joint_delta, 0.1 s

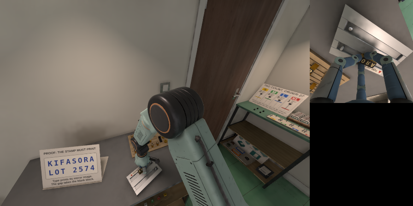R joints -16 30 118 -6 28 -89, 399 117 38, -2 -2 -100, -35 94 -1, 12, tips 0 -7 145, 14 8 146, -17 9 146. Torso joints 301. Base. Camera 54 178 726, 80 -31 -52, -36 -93 0

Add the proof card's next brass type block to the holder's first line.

R500500500500500500503t500498500i502502500m498501500 B500500500
